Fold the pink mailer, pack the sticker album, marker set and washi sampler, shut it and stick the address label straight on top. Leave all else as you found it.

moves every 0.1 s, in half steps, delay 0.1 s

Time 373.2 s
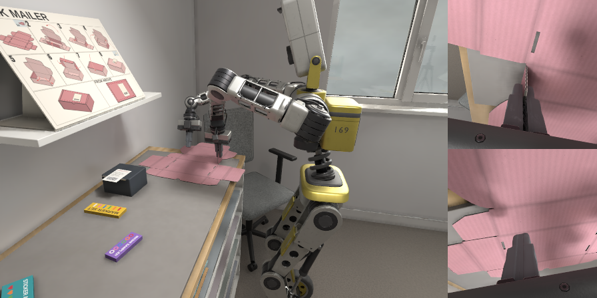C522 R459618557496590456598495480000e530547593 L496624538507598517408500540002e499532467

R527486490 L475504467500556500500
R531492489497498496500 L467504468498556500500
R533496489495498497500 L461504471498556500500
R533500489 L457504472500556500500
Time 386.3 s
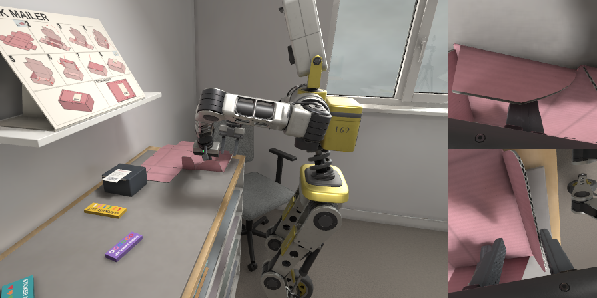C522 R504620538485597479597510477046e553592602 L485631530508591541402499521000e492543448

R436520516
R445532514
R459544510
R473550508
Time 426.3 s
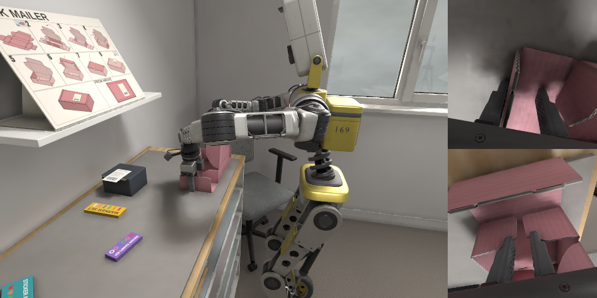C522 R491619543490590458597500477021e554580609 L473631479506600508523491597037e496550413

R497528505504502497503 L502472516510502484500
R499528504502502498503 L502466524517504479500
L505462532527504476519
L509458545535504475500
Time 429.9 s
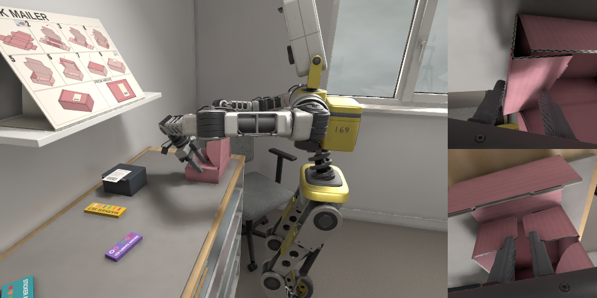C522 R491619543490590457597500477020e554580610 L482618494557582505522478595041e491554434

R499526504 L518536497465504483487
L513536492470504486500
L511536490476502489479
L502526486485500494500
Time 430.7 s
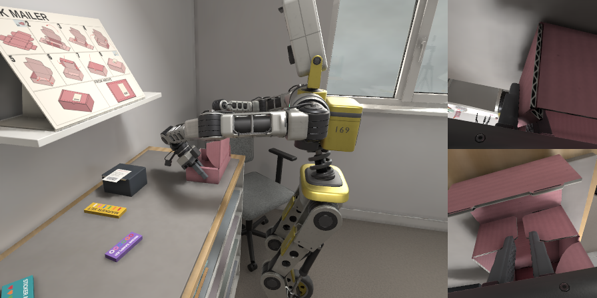C522 R491619543490590457597500477020e554580610 L485627491566574485523500597010e491561447

L501540496
L503538495497502494500
hold
hold
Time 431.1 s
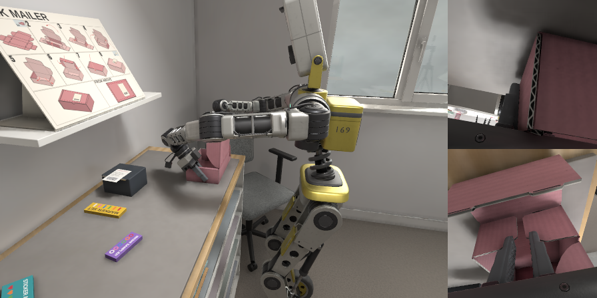C522 R491619543489590457597501476020e554580610 L485628491564575485523500597010e491561448

L502524498497498492495
R497522505503500495515 L498520500497498494500
R497508507503496495500 L498518500499498494500
R496490511504488497500
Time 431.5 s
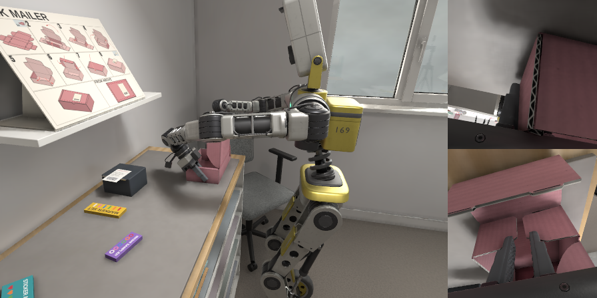C522 R492618544490590457597500478028e554580610 L485629491564576485523500597009e491561447

R494482511507462503500
R492470513505434509500 L498518500
R495468523505420509500
R495474533507418509500
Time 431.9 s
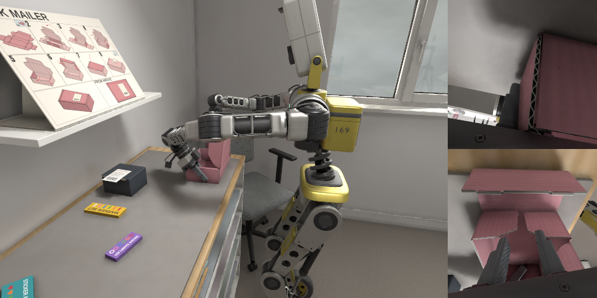C522 R491612548504592460598505521035e548576607 L485629491564576486522500598009e491561447

R495482537509418509500
R496490541511420508500
R496498543514420510500e478472491
R494506541514420510500e483466494
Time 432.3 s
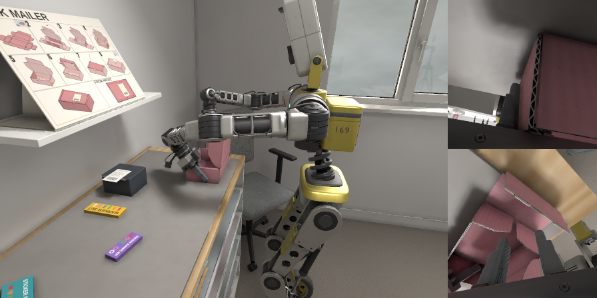C522 R491609556518595475567507574035e542571605 L485629491563576486522500598009e491561447

R493518537515420508500e485460496
R496536529516426512500e492474499
R499574510506456527500e527514520
R505604491493488537500
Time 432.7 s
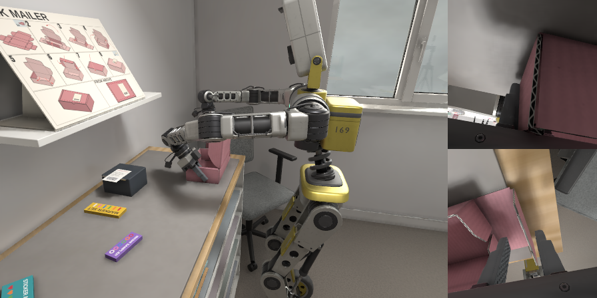C522 R491617562513599493523504597035e543567606 L484629491563576486522500598009e491561447

R504594487490500528500
R498564486
R491532483
R491512479
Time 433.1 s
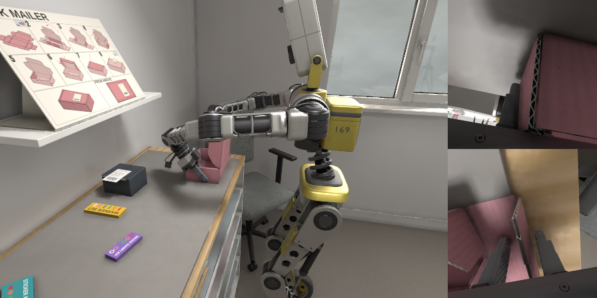C522 R491632558501599489522511597035e548574608 L484629491563576486522500598009e491561447

R494498485
R494490489498500498500
R494482487493498495500
R494474485487498492500
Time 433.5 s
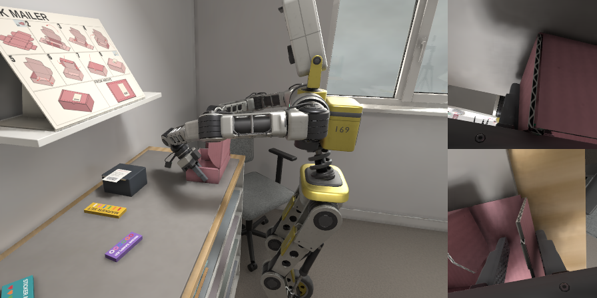C522 R491630557503599489522510597037e547573607 L484629491563576486522500598009e491561447

R491466479476498489500
R489460469464496489519
R486460458456494492500
R486464458459496496506
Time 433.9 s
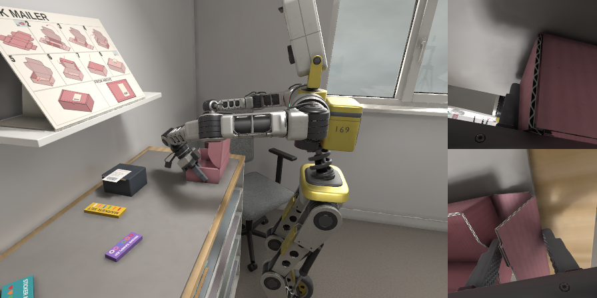C522 R490621552510594467521530593057e546573607 L484629491563576486522500598009e491561447

R488472461467498499500
R491482477480498501514
R495484519494500501500
R499478561502500500481
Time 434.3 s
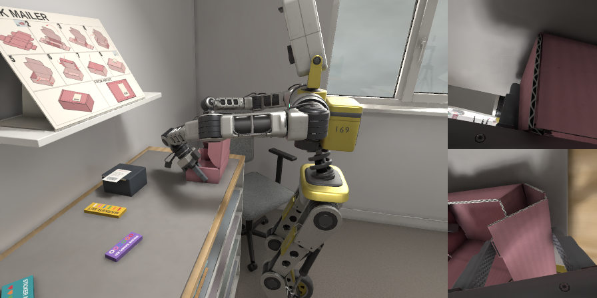C522 R489616549511588454519543588075e547574607 L484629491563576486521500598009e491561447

R503462576480500503500
R509456577453500509475
R514496579439500511500
R513538575441500513500
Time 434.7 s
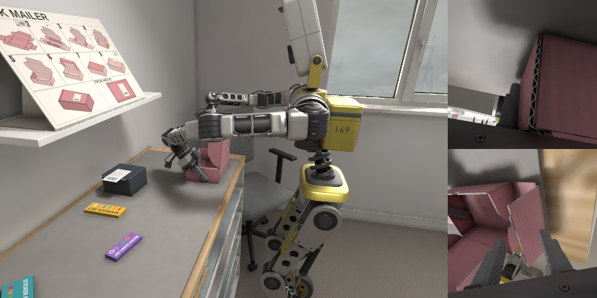C522 R491610566506572431516568572046e559574614 L484629491563576486521500598009e491561447

R507536547465502507500
R500514516488500502500
hold
R496504499
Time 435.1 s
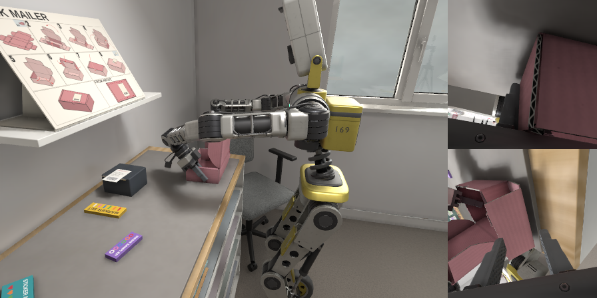C522 R493614572503560420513579560046e562578615 L484629491563576486521500598009e491561447

hold
hold
R496504499
R494506499
hold
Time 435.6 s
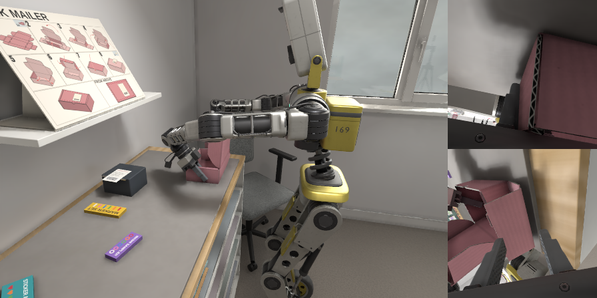C522 R493614572503560420513579560046e562578614 L484629491563576486522500598009e491561447

hold
hold
R493534495494498501506
R487560484490498501512
R484548462492498501500
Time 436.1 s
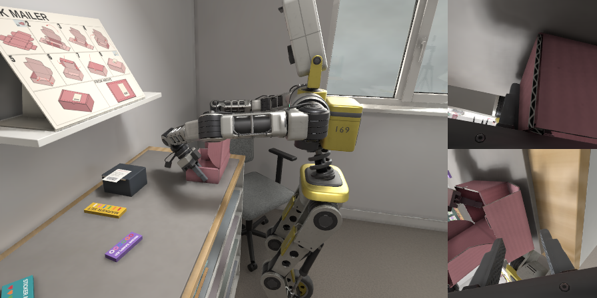C522 R492619571504558419512581558058e561582612 L484629491563576486522500598009e491561447

R482520444
R483508440
R486500445500500500492
R490488459502500498500
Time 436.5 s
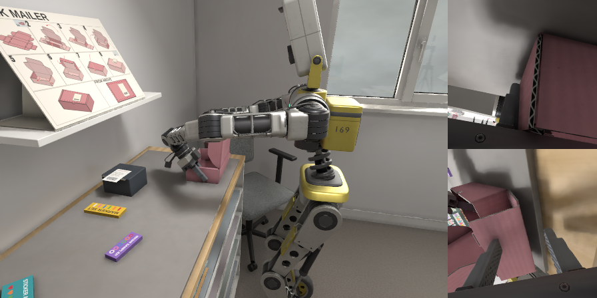C522 R489623559504556417511582556056e558585609 L484629491563576486522500598009e491561447

R491480469506500497496
R491484479514502498500
R491492483521500495500
R496496484525498490500
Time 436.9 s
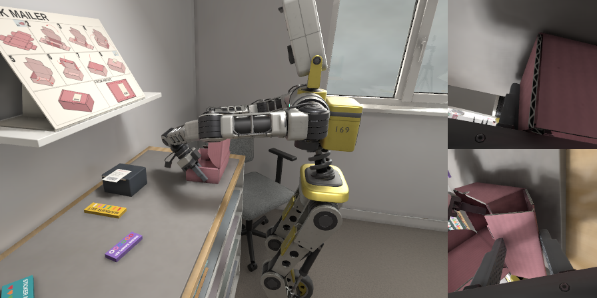C522 R488619553504562422513577562046e555582609 L484629491563576486522500598009e491561447

R499498480527494488500
R504498475533488479500
R509494468540484470500
R514488459543484463500
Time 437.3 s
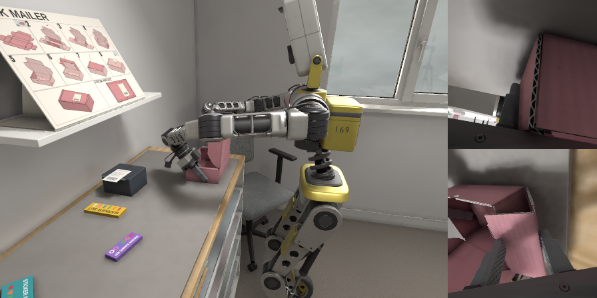C522 R489618549518578440517558580047e544576604 L484629491563576485523500597009e491561447

R516488457544484459500
R517504463537488460500
R516524471529492463494e446484435
R516536485525494466500e457480444
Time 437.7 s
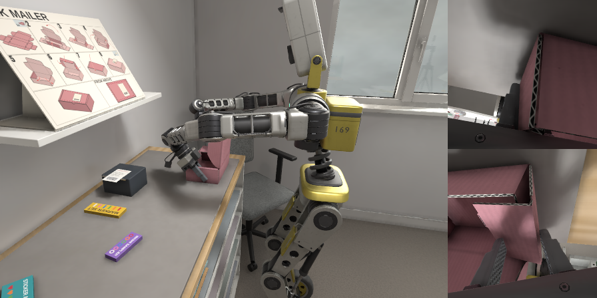C522 R493617540546583468520526595046e530571590 L484629491563576485523501597009e491561447

R516536496524496470485e464482449
R513536504523498474500e475492455
R512536502517498479490e482500462
R508528511508500489490e492498485
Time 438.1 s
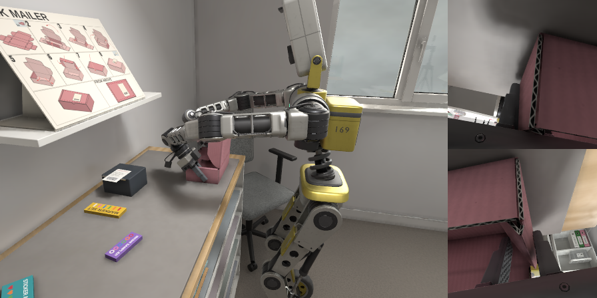C522 R496624540563576485521502598023e523567580 L484629491563576485523501597009e491561447

R506526511501500496490e502506502
R504532512500500498487
R503538508499498496500
R502542502
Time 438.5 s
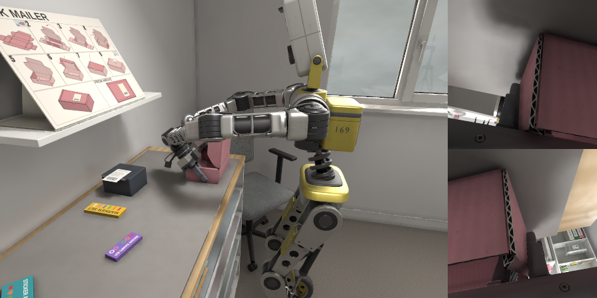C522 R497627542565574486521500598011e523568579 L484629491563576485523501597009e491561447

R502540502499500496500
R502536502499500492497
R504534501
hold
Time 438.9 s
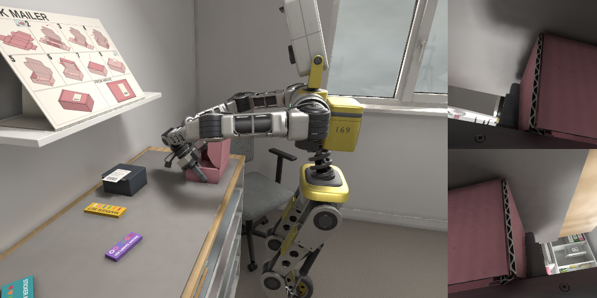C522 R496629542564576487520500598010e523569579 L484629491563576485523501597009e491561447

hold
R504514499499502492514 L500518502
R498494498499502496500 L498518502
R472454504501502504500
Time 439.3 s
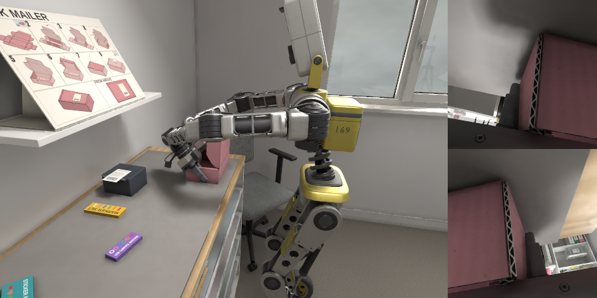C522 R496629542563576487521500598023e524568580 L484629491563576485523501597009e491561447

R447414510502502516500 L498518500499498492500
R447388508506500529500
R466382503508500537476
R501396496506500527500e524418541
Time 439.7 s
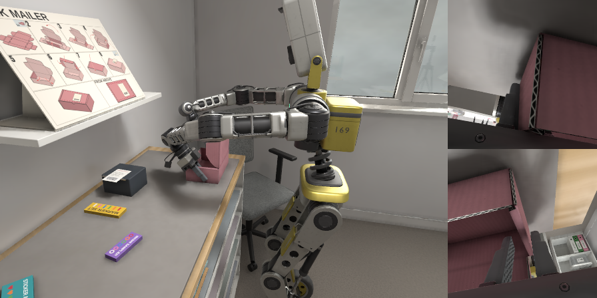C522 R487608543549587490522500598024e524553584 L484629491563576486522500598009e491561447

R533420491502500512500e528428536
R556446484501500504500e530458538
R570466482e530478538
R580484480
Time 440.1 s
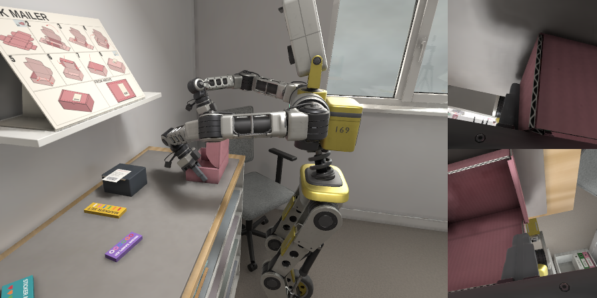C522 R497592540539592492522500598000e531542593 L484629491563576486522500598009e491561447

R584498478
R580514478
R566522482
R537518490
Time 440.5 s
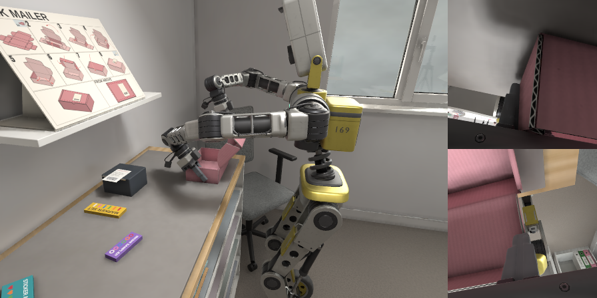C522 R515592536539592492522500598000e536542599 L484629491563576485522501597009e491561447

R510508499
hold
hold
R453488509 L498512500
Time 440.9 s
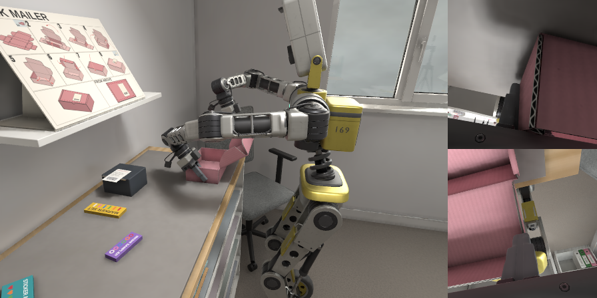C522 R518593535539592491522500598000e536542600 L484629491563577485522501597009e491561447

R410472517 L498508500
R389460529 L498506500
R394454536498500502540e475466457 L498508498499496492500
R432460534495500509540e500460486 L503510477499482496500e497498466
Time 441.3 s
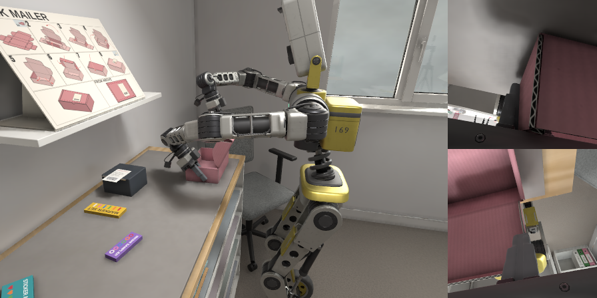C522 R498584540540591490522501598000e531538592 L484628491564575485521501598009e491561447

R472472530492502517540 L509510448499464496500e498488417
R490478528491504522519 L517508423499446494500
R494478525491504524500 L522508414499434494500
R494480525489504522500 L520508418501430494500
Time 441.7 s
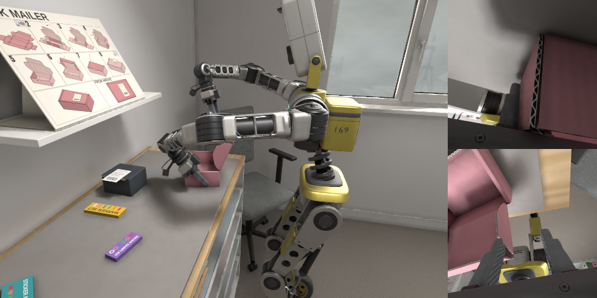C522 R494579547525595484523510597049e537535598 L486628478564576509486500599009e493557423

R494480527489504520500 L517508425501430494500
R494480527491504520500 L514508431501430492500
R494480525491502522500 L509508436501428492500
R494480525489502522500 L503510441501428494500
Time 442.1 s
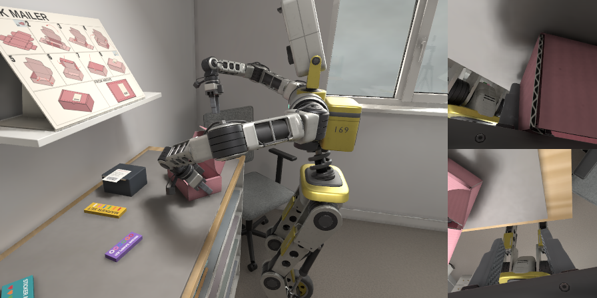C522 R493574553509596475523522595049e546535606 L488628464551575541439499579009e506555396

R496480525489504520500 L498510448501432496500
R495484521489504520500 L494510458501442494500
R496488515490504518500 L493508469503454493500
R497494508496502511500 L497510480503472495500
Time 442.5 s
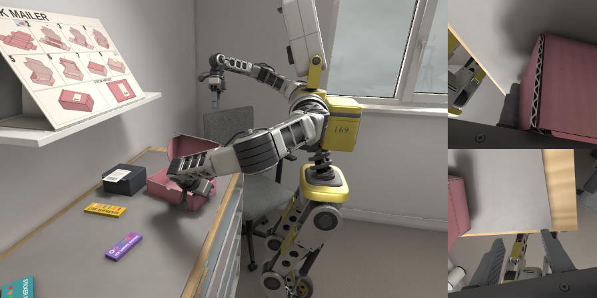C522 R492570558494594467522533592049e554537613 L486628456530575559412499547009e520555382

L500510488504488497515
L503508492
L502500488501498496500
L494462473
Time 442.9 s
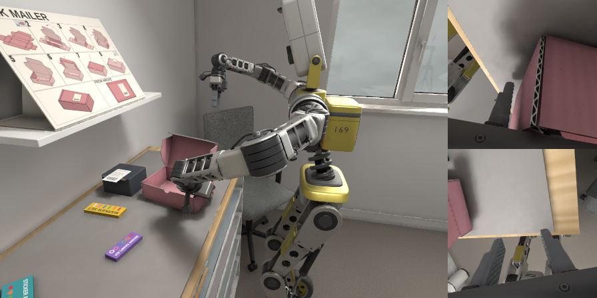C522 R492570558492594467521534592049e555537613 L486628454528575560410500543024e522555381

L481418456
L476404445
L472414446502504502525e517480491
L469426482502530516500
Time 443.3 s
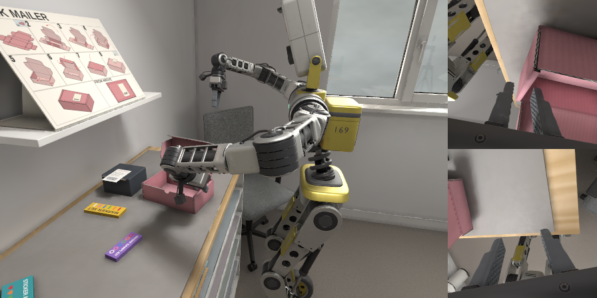C522 R492570558492594467521534592049e555537613 L481609443528574560410499543038e528552377

L470430529502558530500
L471432551499570536500
L473432552494570539500
L473432552490568542500
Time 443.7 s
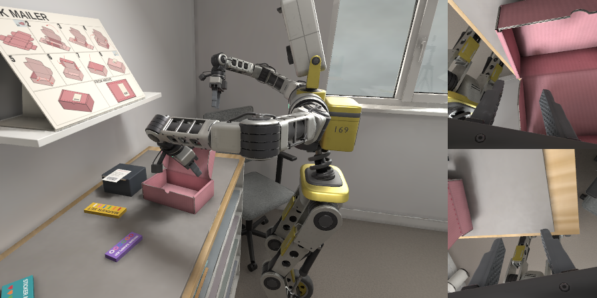C522 R492570558492594467521534592049e555537613 L475594452534583544444481580049e516544387

L473432552486566542500e454444561
L473432552480564543500
L473434548476560544500
L476444542472558545500
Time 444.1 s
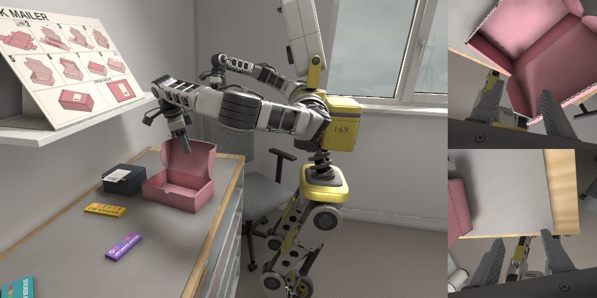C522 R492570558492594467521534592049e555537613 L469579463519597517496484599049e507532401

L483456533470552543500
L490476518480530527500
hold
L500502498500500500500
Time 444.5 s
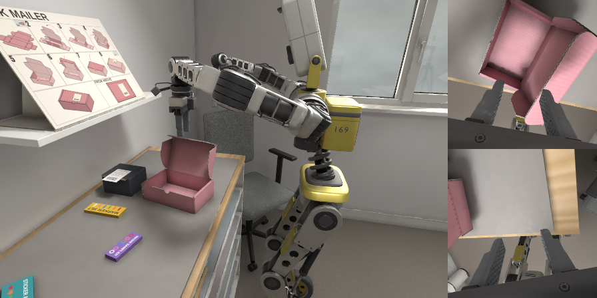C522 R492570558492594467521534592049e555537613 L466572468500600499522501597049e505526408

hold
hold
hold
R502500500
R504498499 L502500498
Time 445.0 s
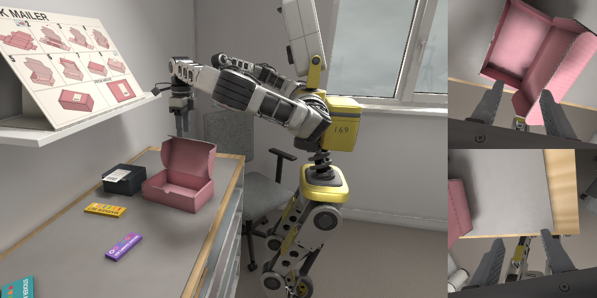C522 R492570558492594467521534592049e555537613 L466572468500600499522501598049e505526408

hold
hold
hold
B500500499
L502500500 B500500496
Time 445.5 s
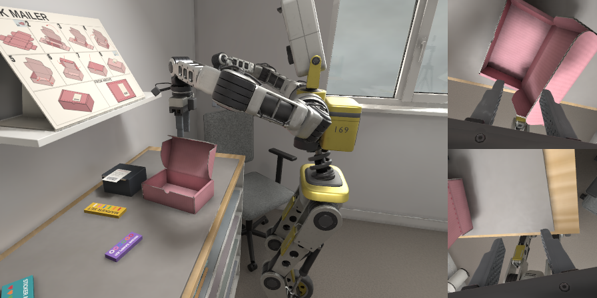C522 R492570558492594467521534592049e555537613 L467572467500600500522500598049e505526407

B500500490
B500500482
B500500475
R500500502 L498500502500502500500 B500500469
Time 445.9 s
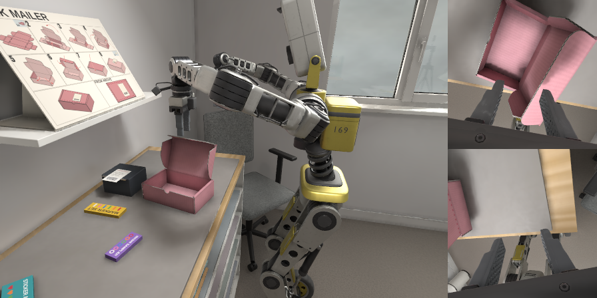C522 R495570562491594467525534591049e561537615 L466572472500600500526500597049e501526412

B500500464
R500500502 B500500458
B500500452
B500500446
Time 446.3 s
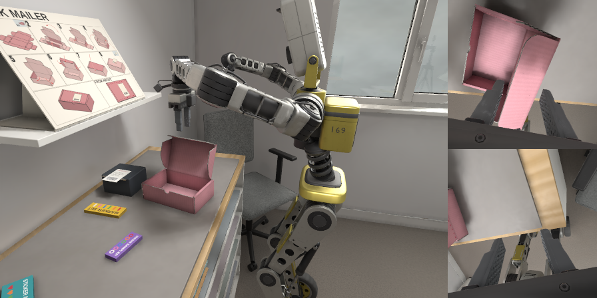C522 R504570573487594469536534587049e577537618 L464572487500600500538500592049e491526424

B500500442
R502500500 L500500502 B500500437
B500500433
B500500430
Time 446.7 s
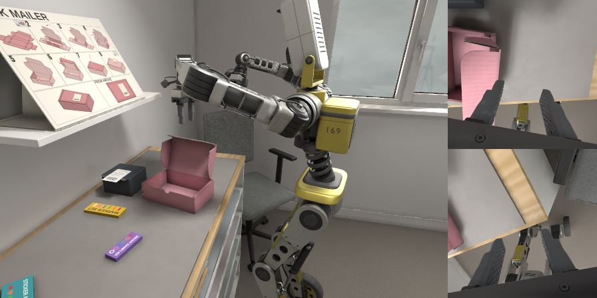C522 R520570588482594472551534579049e602537618 L465572511500600499555500584049e480526445

R500500502 B500500426
B500500423
B500500421
B500500420
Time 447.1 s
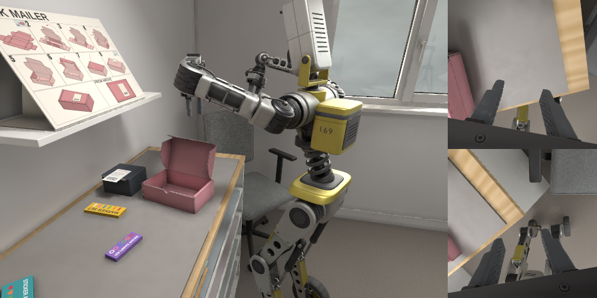C522 R544570601475594476568534565049e631537611 L473572540500600499573500569049e472526472

B500500418
B500500418
L502500500 B500500418
B500500418
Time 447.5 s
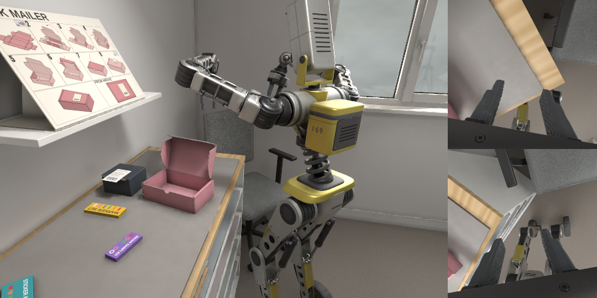C522 R573570609470594483582534546049e660537597 L489572568500600499588500548049e470526502

B500500419
B500500420
B500500422
B500500425
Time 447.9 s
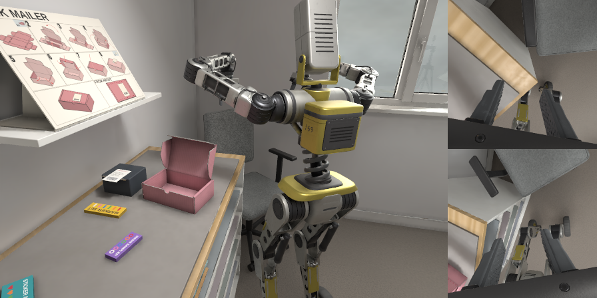C522 R603570610467594491591534524049e683537576 L511573590500600499597500525049e476526532

B500500429
B500500432
B500500436
B500500440
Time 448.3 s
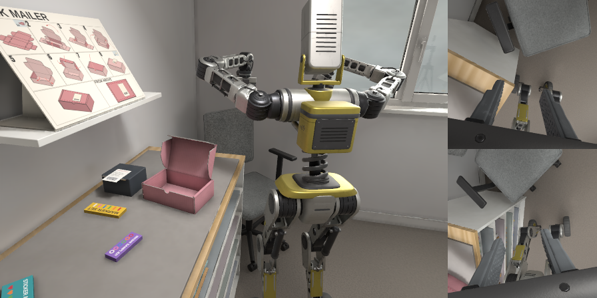C522 R628570604466594499594534503049e699537555 L534572605500600500600500503049e487526555

L498500500 B500500445
B500500450
R498500500 B500500456
B500500462
